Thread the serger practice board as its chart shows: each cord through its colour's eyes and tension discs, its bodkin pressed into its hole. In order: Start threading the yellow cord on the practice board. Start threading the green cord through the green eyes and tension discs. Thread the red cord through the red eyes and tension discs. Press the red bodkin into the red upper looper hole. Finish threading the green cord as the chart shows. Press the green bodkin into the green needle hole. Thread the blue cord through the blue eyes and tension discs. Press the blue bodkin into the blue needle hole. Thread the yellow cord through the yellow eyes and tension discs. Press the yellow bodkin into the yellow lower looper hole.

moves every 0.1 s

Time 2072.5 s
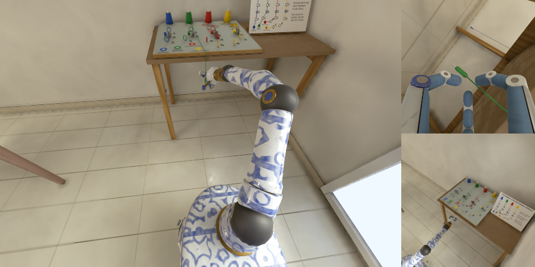C551 R510622453465553577478415548028t500478633i519511632m481511633e555568329 E494551

R499498503
R498500505
R498500505
R498500504
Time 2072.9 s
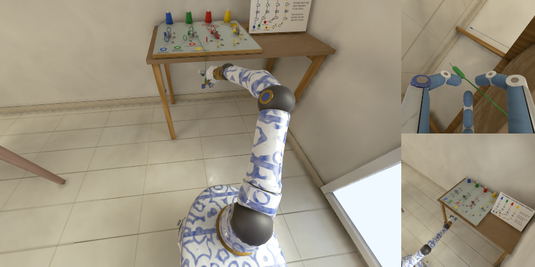C551 R509622455465553577478415548028t500478633i519511632m481511633e553570330 E494551

R499500503
R498500504
R498499504
hold
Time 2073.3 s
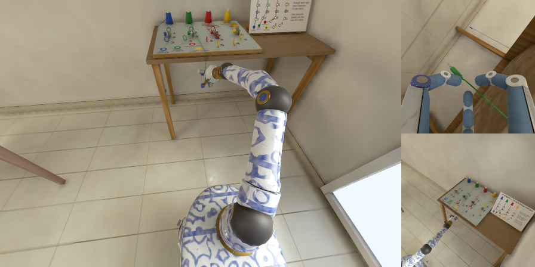C551 R508622456465553577478415548028t500478633i519511632m481511633e552571331 E494551

R500500501
hold
hold
Rt500504500i498499500m502499500
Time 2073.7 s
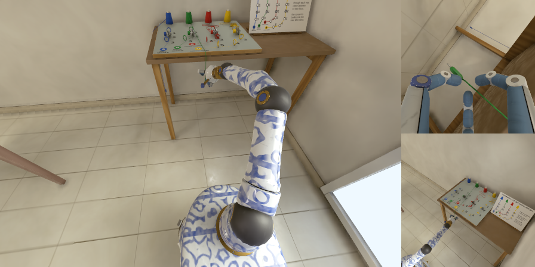C551 R508622456465553577478415548028t500478633i519511632m481511633e552571332 E494551

Rt500506500i496497500m504497500
hold
Rt500504500i496497500m504497500
Rt500503500i496498500m504498500
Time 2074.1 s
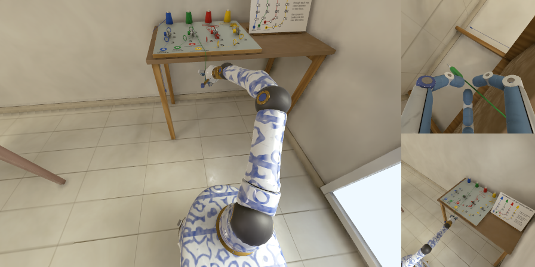C551 R508622456465553577478415548017t500484633i515508633m485508633e552571332 E494551

Rt500503500i496498500m505498500
Rt500504500i496498500m505498500
Rt500504500i496498500m505498500
Rt500504500i496498500m504497500
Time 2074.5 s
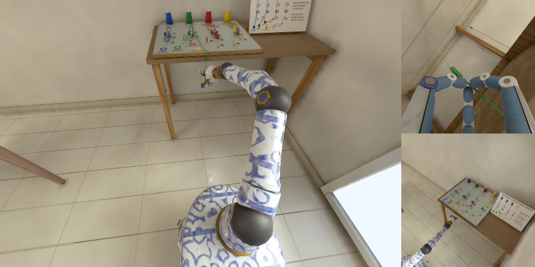C551 R508622456465553577478415548007t500489633i511506633m491506633e552571332 E494551

Rt500504500i496498500m504497500
Rt500505500i496497500m504497500
Rt500505500i496497500m505497500
Rt500505500i495497500m505497500
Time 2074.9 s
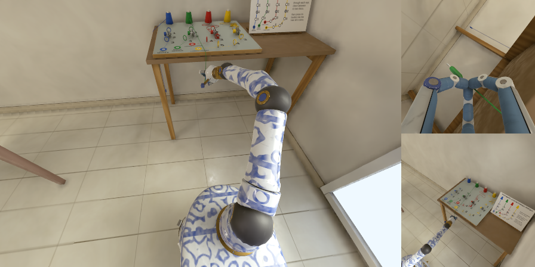C551 R508622456465553577478415548000t500493634i508504634m493504634e552571332 E494551

Rt500506499i494497499m506497499
Rt500507499m506496498
Rt500504497i496498497m504497496
Rt500506495i493495494m508495493
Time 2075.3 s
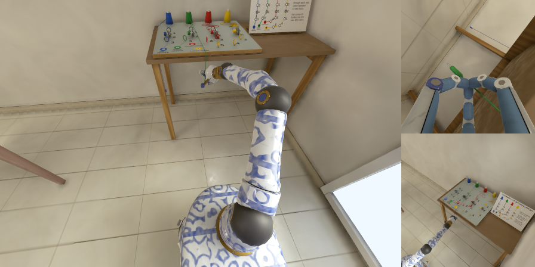C551 R508622456465553577478415548000t500494635i507505636m494504636e552571332 E494551

Rt500507494i491494493m510493492
Rm510494493
hold
hold
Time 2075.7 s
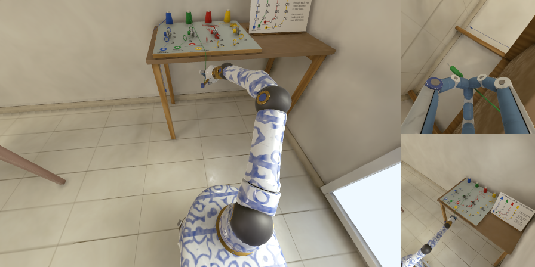C551 R508622456465553577478415548000t500494635i507504635m494504636e552571332 E494551

hold
hold
hold
hold
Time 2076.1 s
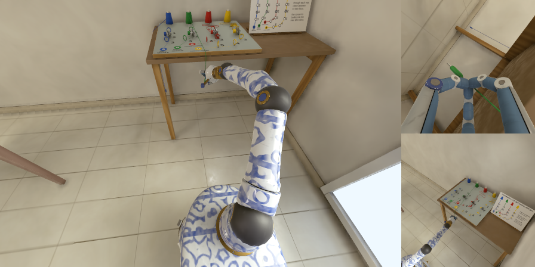C551 R508622456465553577478415548000t500494635i507504635m494504636e552571332 E494551

hold
hold
hold
hold
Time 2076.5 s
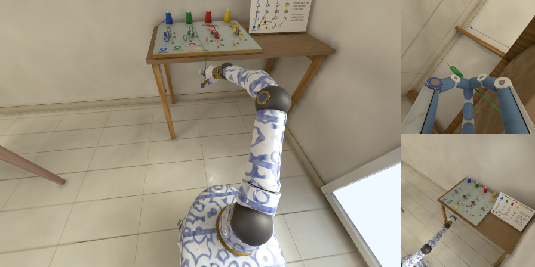C551 R508622456465553577478415548000t500494635i507504635m494504636e552571332 E494551

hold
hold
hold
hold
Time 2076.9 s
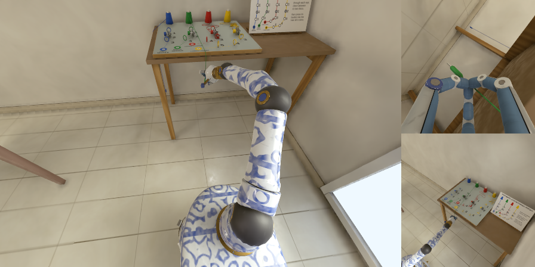C551 R508622456465553577478415548000t500494635i507504635m494504636e552571332 E494551

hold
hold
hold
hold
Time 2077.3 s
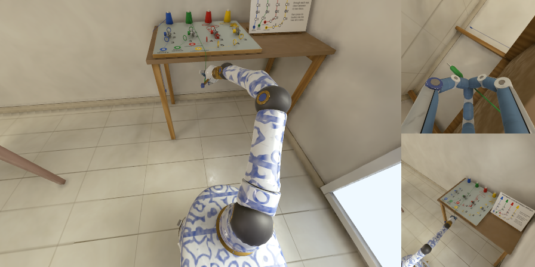C551 R508622456465553577478415548000t500494635i507504635m494504636e552571332 E494551

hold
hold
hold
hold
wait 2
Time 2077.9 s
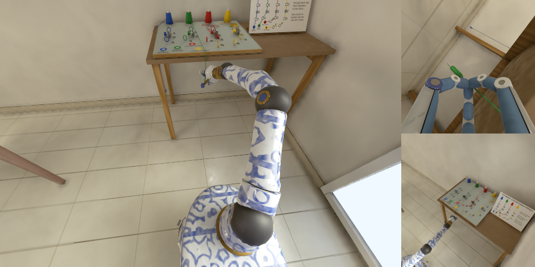C551 R508622456465553577478415548000t500494635i507504635m494504636e552571332 E494551

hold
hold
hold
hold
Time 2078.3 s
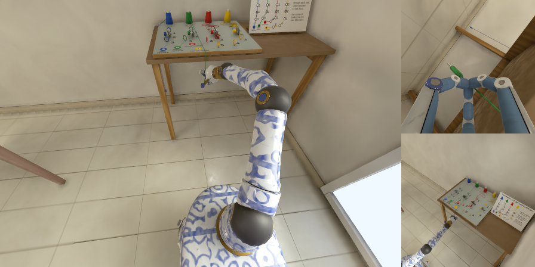C551 R508622456465553577478415548000t500494635i507504635m494504636e552571332 E494551

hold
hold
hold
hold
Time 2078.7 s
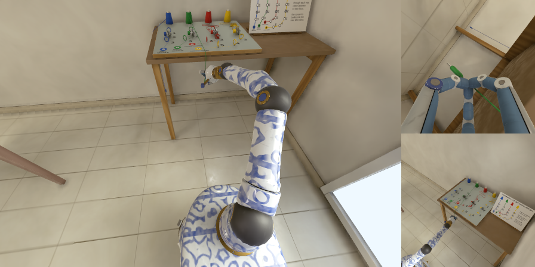C551 R508622456465553577478415548000t500494635i507504635m494504636e552571332 E494551

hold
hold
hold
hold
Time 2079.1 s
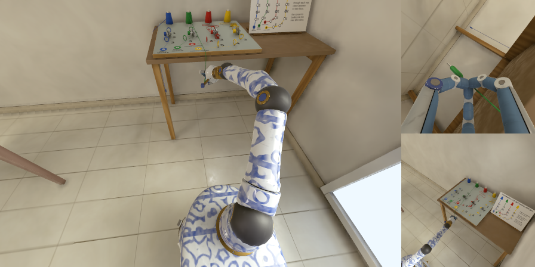C551 R508622456465553577478415548000t500494635i507504635m494504636e552571332 E494551

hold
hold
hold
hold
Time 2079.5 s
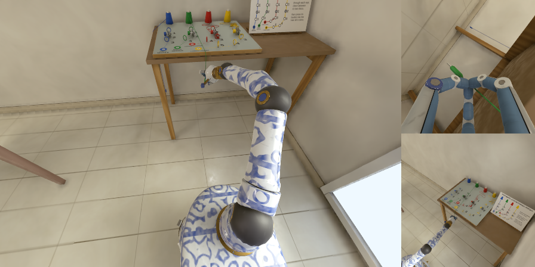C551 R508622456465553577478415548000t500494635i507504635m494504636e552571332 E494551

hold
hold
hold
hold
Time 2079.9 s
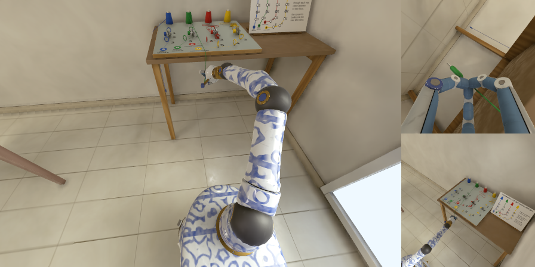C551 R508622456465553577478415548000t500494635i507504635m494504636e552571332 E494551

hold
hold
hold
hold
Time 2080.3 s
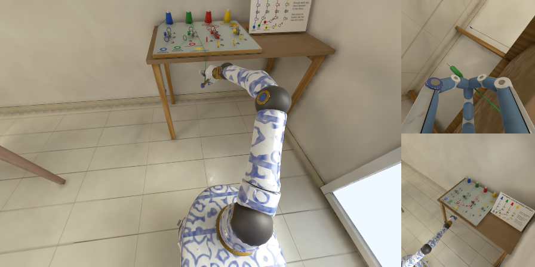C551 R508622456465553577478415548000t500494635i507504635m494504636e552571332 E494551

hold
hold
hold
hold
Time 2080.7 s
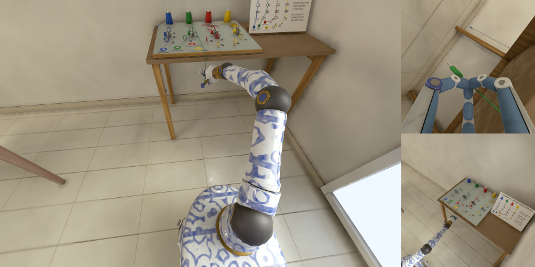C551 R508622456465553577478415548000t500494635i507504635m494504636e552571332 E494551

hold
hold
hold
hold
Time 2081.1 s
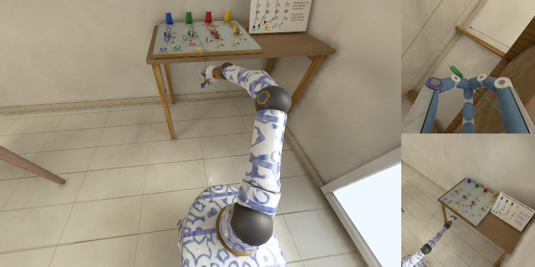C551 R508622456465553577478415548000t500494635i507504635m494504636e552571332 E494551

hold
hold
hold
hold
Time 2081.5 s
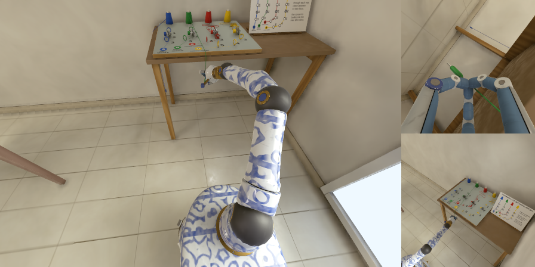C551 R508622456465553577478415548000t500494635i507504635m494504636e552571332 E494551

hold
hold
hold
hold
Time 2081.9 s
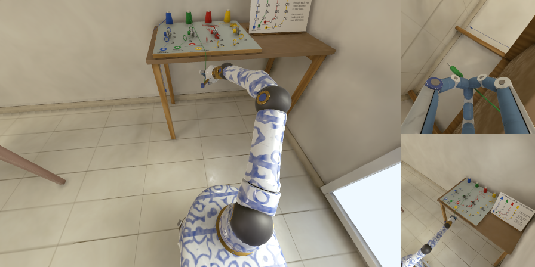C551 R508622456465553577478415548000t500494635i507504635m494504636e552571332 E494551

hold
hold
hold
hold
